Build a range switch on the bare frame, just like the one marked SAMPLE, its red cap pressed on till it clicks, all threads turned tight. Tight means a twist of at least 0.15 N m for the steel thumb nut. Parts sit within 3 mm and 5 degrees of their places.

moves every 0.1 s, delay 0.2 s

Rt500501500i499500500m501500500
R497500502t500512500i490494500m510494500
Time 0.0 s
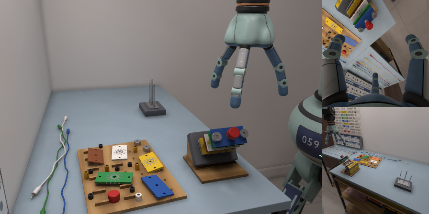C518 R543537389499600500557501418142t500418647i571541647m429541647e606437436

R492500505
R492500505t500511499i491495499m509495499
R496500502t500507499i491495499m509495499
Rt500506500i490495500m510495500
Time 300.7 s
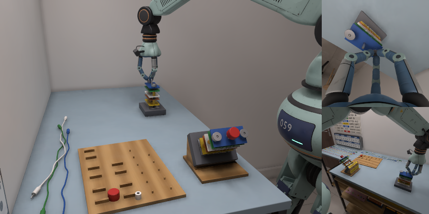C518 R488565548499600501463499593007t500488647i511506646m493507645e555469502

R501501499499532500500m489497504
R501498499
R501498499m490499504
Rm497501501
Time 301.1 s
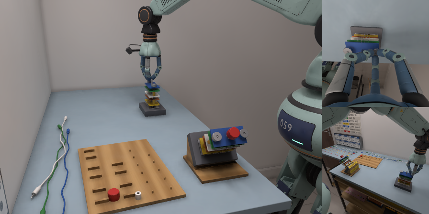C518 R488565548499600501520499598008t500488647i511506647m490504647e555469502

Rm505502498
Rm507502497
Rt500495500i505503500m500505498
Rt500490500i509505500m494506499
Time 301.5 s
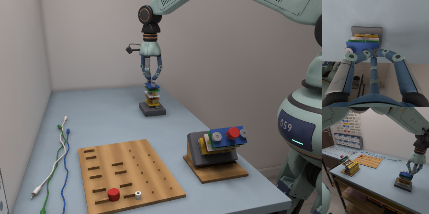C518 R488565548499600501520500598010t500488647i510506647m486505648e555469502

hold
hold
hold
hold
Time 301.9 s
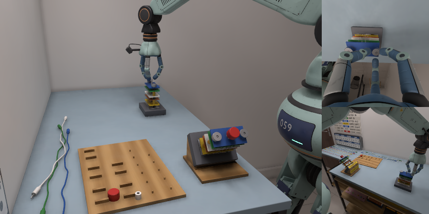C518 R488565548499600500520500598026t500479647i518510646m482510647e555469502

R500501500
R500506500
R500511500
R500508500
hold
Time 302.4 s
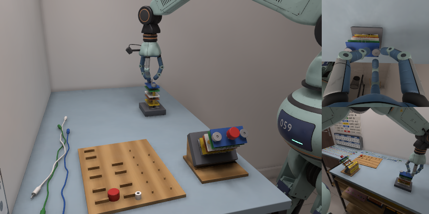C518 R488566548499600500520500598028t500478647i519511647m481511647e555469502

hold
R499500501t500505500i496497500m504497500
hold
Rt500505500i496497500m505497500
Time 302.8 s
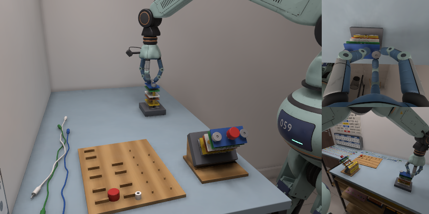C518 R488568548499600500520500598028t500478647i519511647m481511647e554470503

R500500500500502500500t500505500i495498500m505497500
R500500500500511500500t500505500i498499500m505497500
R500500500500520500500t500503499i495497498m505497498
R500501500500524500500t500511494i485492491m515491491
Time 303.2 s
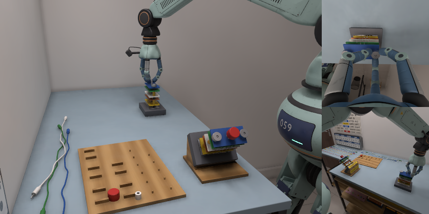C518 R488568548499600500524500597018t500484647i516509647m485508647e554470503

R499501500500524500500t500518489i475487483m523486483
R499500500500514500500t500521488i472486481m525485481
Rt500519489
hold
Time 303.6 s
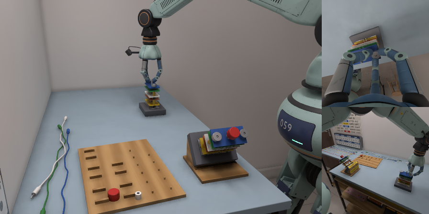C518 R488568548499600501554500584014t500485646i515507646m487507646e554470503

R500499501500500500500m524487483
R500499501500502500500
R500499501500514500500
R500499501500524500500
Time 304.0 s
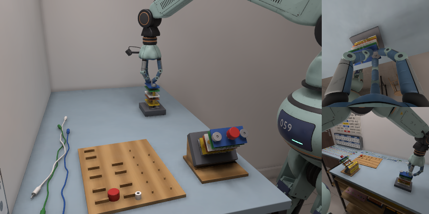C518 R488568548499600501557500582014t500486646i515507646m487507646e554471503

R500499501500518500500
hold
hold
R500499501500513500500
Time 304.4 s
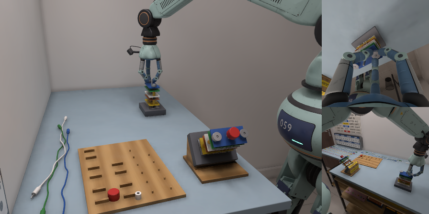C518 R488568548499600501574500567014t500485646i515507646m487507646e554471503

R500499501500525500500
R500499501500518500500
hold
hold
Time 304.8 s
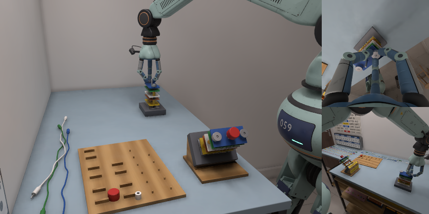C518 R488568548499600501587500549014t500485646i515507646m488507646e554471503

hold
R500499501500514500500
R500499501500525500500
R500499501500518500500
